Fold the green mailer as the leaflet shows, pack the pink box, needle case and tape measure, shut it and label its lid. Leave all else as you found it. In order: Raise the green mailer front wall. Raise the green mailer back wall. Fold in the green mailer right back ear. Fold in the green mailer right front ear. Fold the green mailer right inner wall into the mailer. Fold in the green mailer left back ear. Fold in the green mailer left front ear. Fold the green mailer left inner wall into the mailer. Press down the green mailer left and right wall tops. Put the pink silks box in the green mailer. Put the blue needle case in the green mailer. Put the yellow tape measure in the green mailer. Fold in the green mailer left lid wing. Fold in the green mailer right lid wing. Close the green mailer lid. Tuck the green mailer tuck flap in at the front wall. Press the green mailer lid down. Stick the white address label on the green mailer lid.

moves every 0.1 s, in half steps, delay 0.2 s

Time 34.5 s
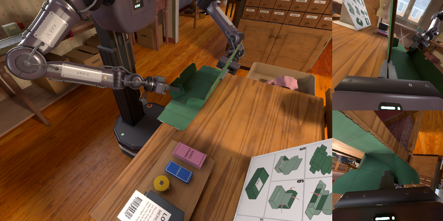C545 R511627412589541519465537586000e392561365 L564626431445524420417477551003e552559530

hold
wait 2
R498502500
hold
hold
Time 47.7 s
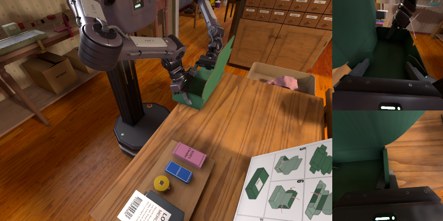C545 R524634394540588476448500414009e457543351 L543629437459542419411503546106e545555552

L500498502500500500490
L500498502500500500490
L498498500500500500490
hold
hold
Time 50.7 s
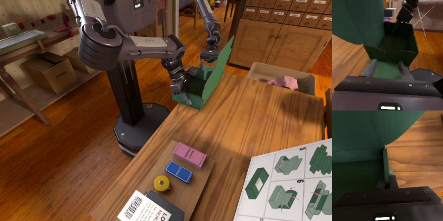C545 R524634394540588475448500414009e457543351 L551629453473544415407510535062e539547564

hold
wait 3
R498496502 L500500500
hold
hold
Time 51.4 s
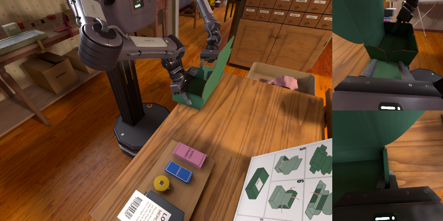C545 R524634394540588475448500414009e457543351 L552629453472544415407509535062e539548564

hold
L489500516501492496460
L477502534500484490460
L466504551499478484460
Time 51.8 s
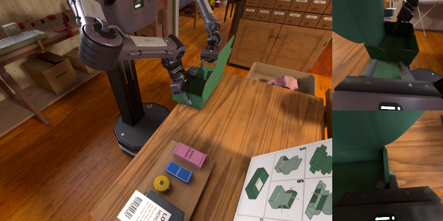C545 R524633394540588476448500414009e457543351 L551629454475545414406510533062e538547566

L462506562497472481500
L461508568497470481500
L461508568498470479500
L461506568498470479500
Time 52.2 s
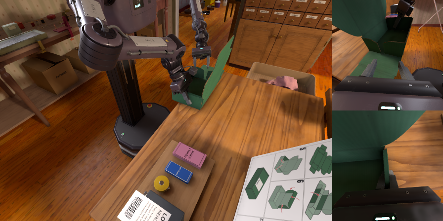C545 R524633394540588475448500414009e457543351 L543631467499546411404523513062e530539575

L464510564497472481500
L485540548499478486500
L509566526500488490460
L540562495499494496468
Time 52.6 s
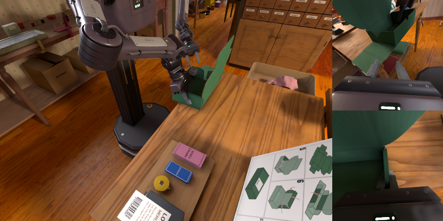C545 R523633394540588475448500414009e457543351 L537636481523543413407536494032e527539578

L562540473
L555498469
L535460474
L519438477
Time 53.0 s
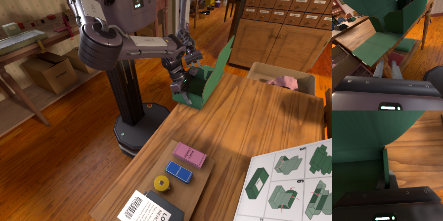C545 R524633394540588475448500415009e457543351 L549643477526542413408538491007e528548574

L506434477
L503438472502498509500
L500446469502494521500
L496456469501492529500
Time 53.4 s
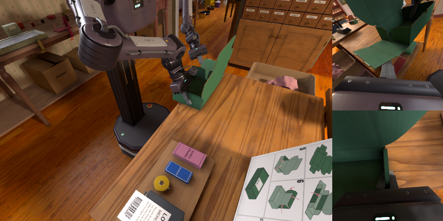C545 R524633394540588475446500416009e457543351 L551629472525545414406533490000e529539576

L493464472502492533510
L493470474506490534507
L496476479508486532511
L497480481511484530500
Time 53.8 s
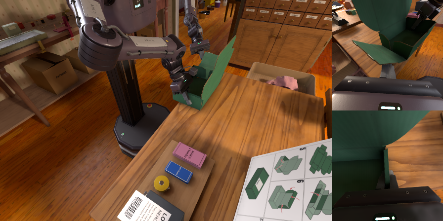C545 R524633394540588476447501415009e456543351 L550623467520552417402513485000e528533578

L499482482511484530508
L501484482511482528500
L501486484513480527508
L499488482516480525500
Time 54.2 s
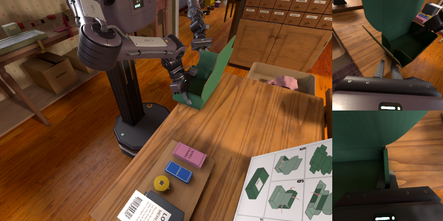C545 R524633394540588476447501415009e456543351 L551619463517563424404492472018e529532577

L499488482516478523509
L499490482516476521500
L500492480517474519509e532526469
L498494479517474517500
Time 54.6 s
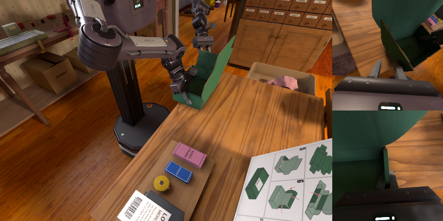C545 R524633394540588476448500415009e457543351 L551617459516576437415478452042e533535574

L498494479518472513508
L498496479518470512500
L496498477518470512506
L497502475519470508500
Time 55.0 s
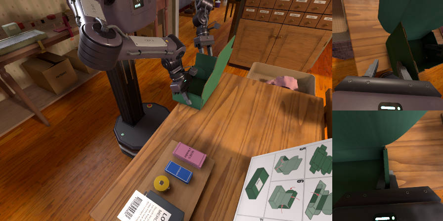C545 R524633394540588476448500415009e457543351 L551616454520585452430478432058e541542565

L493506470520470504500
L491508462518474499500
L488510455515480495503e541524375
L486516453514488488500e538506381
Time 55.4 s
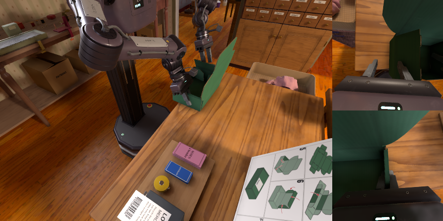C545 R523634393539588474446499416009e457543351 L550617448526591469445488417059e551552544

L491522460513494486500e524498393
L497530475508498487500e513494431
L501536492504498491500e506494469
L502526500e502496488
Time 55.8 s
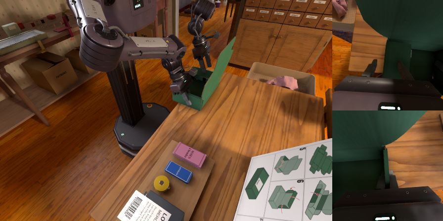C545 R523634393540588474447499415009e457543352 L549621441535591477448499415060e556551523

L499516504500500498500
L499510504
hold
hold
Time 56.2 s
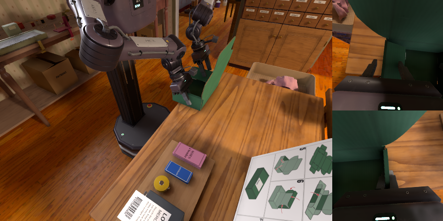C545 R524634394540588474447499415009e457543352 L550624440538590477448499414060e557551522

L499512504500500498492
L500516502500500498486
L500520502500500498500
L500520500499500496483
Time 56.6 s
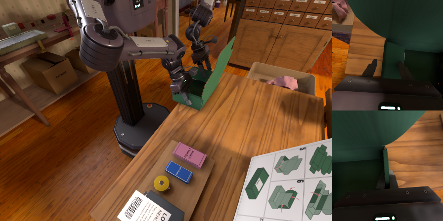C545 R524634394540588475448499415009e457543352 L550625440539589476448499414060e557551523

L500522502
L500528502500500500493
L500530502
L502528500500500500494
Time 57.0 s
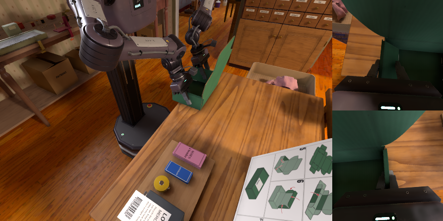C545 R524634394540588475448499414009e457543352 L550630440540588475449499414042e556553524

L502518502
L499508504500500500486
L499502504
L500496502500500500490
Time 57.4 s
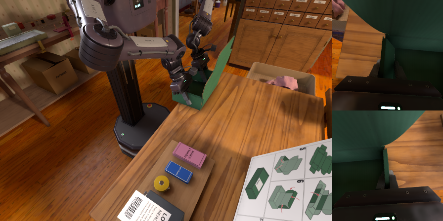C545 R524634394540588475448499414009e457543351 L551634441540588476449500414025e555554525

L501494504500500500490
L501494506500500500490
L501492506500500498491
L501492504500500498493
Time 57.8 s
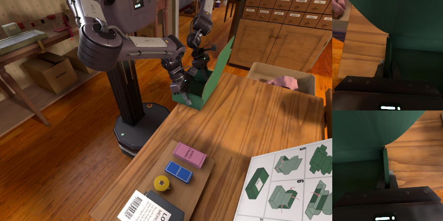C545 R523634394540588475448500414009e457543351 L552634442540588476449500414010e555553527

L500492502500500500495
L500494502500500500495
hold
hold
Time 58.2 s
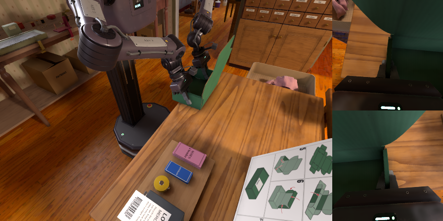C545 R524633394540588476448500414009e456543351 L552633443540588476449500414009e555553527

hold
R505500495 L507498495
R514498488 L516498491
R521498484 L523498488
R524498482e512488502 L527498489
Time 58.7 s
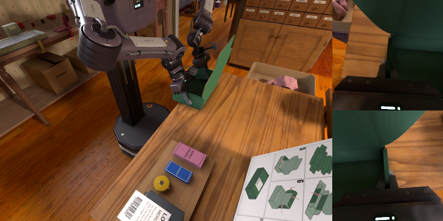C545 R525633393540588476448501414009e457543351 L553633442540588476448500414009e555552527

R524498480e510490502 L528498489
R522498480 L528500489
R518498481 L524500492
R513498484 L521500498
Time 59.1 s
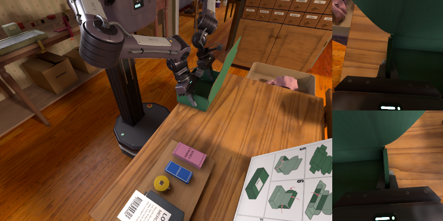C545 R531633389540588476448500414009e459541351 L560633438540588476448500414009e556552525

R505498487 L516500503
R496500489500500500510 L508500510500500500510
R492500490500500500507 L506502513500500500507
hold
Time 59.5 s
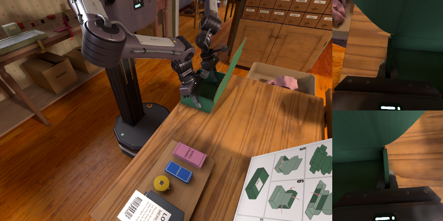C545 R534633388540588476448500414009e459541352 L562633436540588475448500414009e556551525

hold
hold
R497500495
hold
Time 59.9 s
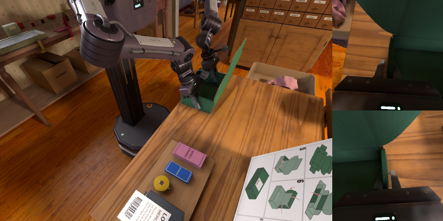C545 R533633387540588476448500414017e458541351 L563633437540588475448499414017e556551526

R495506495498500502500 L503506507502500498500
R493514495496500501500 L502512509505500497500
R493518495496500501500 L502518509505500497500
R493520493495500503505 L502522509505498497505
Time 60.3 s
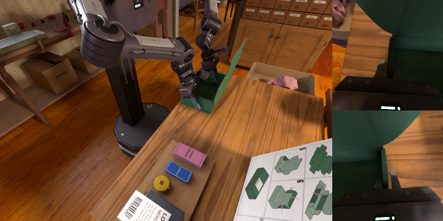C545 R533635387540588475449499414017e459541352 L563635437541588476448501415017e556551525

R493524493495502505500 L502524511507498497500
R493526493493502505511 L502528511507500497511
R494528491 L504528511507500495500
R492528488491502502500 L506528513507498493500
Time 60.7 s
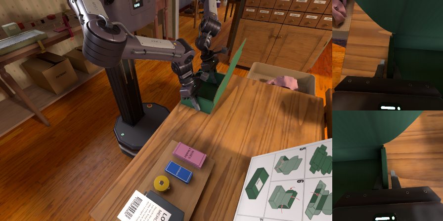C545 R533636387538589474449497414017e461542353 L563636437541589478448502415024e556552523

R494526489489500502500 L506528511506500491500
R494526489488500500500 L506528509504500491500
R496526489 L506526509502502490500
R498526489489498496500 L507526507502502488500
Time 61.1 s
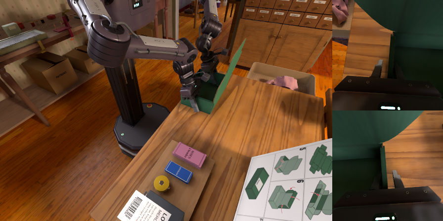C545 R532637386534590471448492415028e463543354 L563637438541590483449507414029e556553520

L507526507503502486500
R499524492489498494500 L507524505500502488500
hold
hold
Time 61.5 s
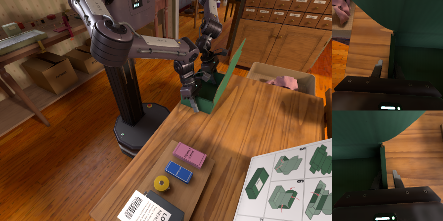C545 R532637386532590470449490415029e464544355 L563637439541590486449510415029e556554518

L507524505
hold
hold
R504498501498500487505 L501496496491500492505
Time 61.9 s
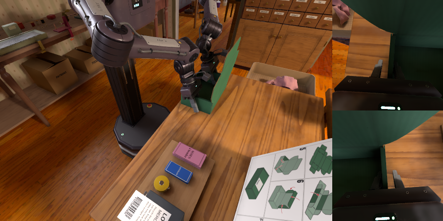C545 R532637386532590470449490415029e465544355 L563637439541590486449510415029e556554518

R509470508505500485500 L496470489482500497500
R506446513505500485500 L492448488482500497500
R491434515502500490540e486470487 L486436499491502496522e510472512
R477420512501500494537e485464483 L487424506493506497500
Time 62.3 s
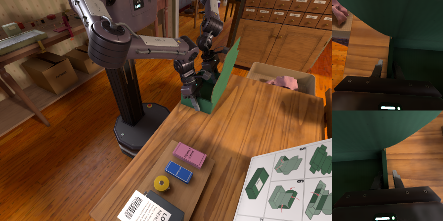C545 R533629388538589475448497415040e461541352 L563630437540589478449502414031e556552523

R467414502503500496500e473458481 L495418507490510498500
R448436476506500503500e440466473 L506442511486516499500
R430464448506502509500e412474469 L514470515482524497500
R441486424508502514500 L517486515480530496500
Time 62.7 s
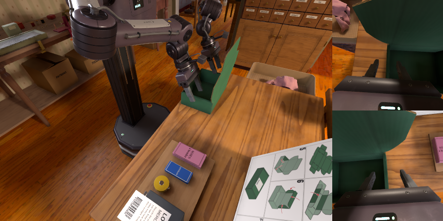C545 R524614385538590477448500414071e453533348 L563615439538586466440495420051e557544531

R460500407508500514500 L517490517478530496500
R476510400508500514500 L519492518479530494500
R483512397508502512500 L519494518481530494500
R484510397508502512500 L521492516479530494500
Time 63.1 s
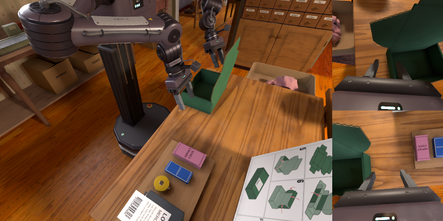C545 R516614367529594482448500415071e434530344 L566613442532579448425488435051e550540553

R484510399508500512500 L519492518478530496500
R486510400506500511500 L517492519480528496500
R487510404506502511500 L515492519481528494500
R488508422504502509500 L517490519479530494500
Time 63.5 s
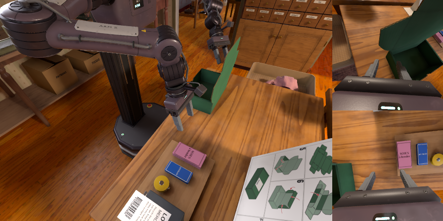C545 R513617341519597488447500415071e428529344 L571611446520567429411482458051e543536564

R490504443503500507500e518494499 L515492519480528496500
R495502471501500504500 L508494512488516498500
hold
L498498502
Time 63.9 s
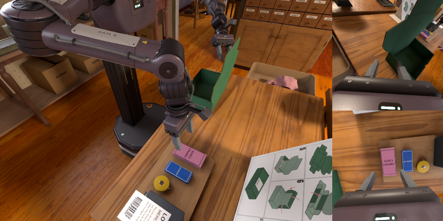C545 R512618331515598491447500415071e431528344 L574610449509558419405481475051e540535568

hold
hold
R498498502
hold
hold
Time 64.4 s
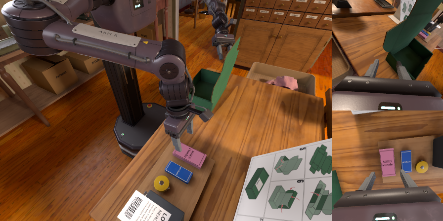C545 R511618331515598491447500415071e431528344 L574610449509558419405481475051e539535568

hold
R500518498 L507496505492514499500
R503538496500498500500 L515494509483526495500
R505554497 L521494508481528494500
R507558497500498500500 L522496504480530496500
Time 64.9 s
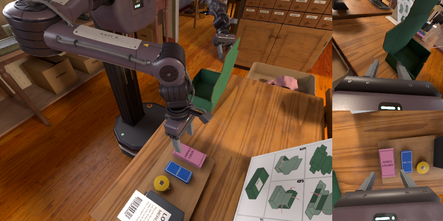C545 R512622330515598491447500415071e432529344 L575609450502553415403481486051e540536568

R502550498 L521496496479530494500
R500536498 L522498492481528494500
R498526500 L522498492480528496500
R498522502 L520496493482528497500
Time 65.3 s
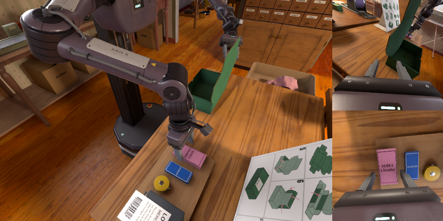C545 R513633329514599491448500415071e436534344 L581608450484540410402485511051e544539562

R498512502 L511498496489516496500
hold
R498498502 L496498501500500500500
R498498502500500500496
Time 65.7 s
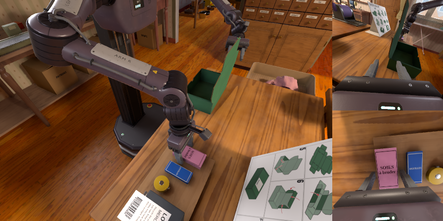C545 R513636329514599491448500415071e436535345 L584608448473532409404489525051e548542556

hold
R500500500500500500496
hold
R498498502500500498496
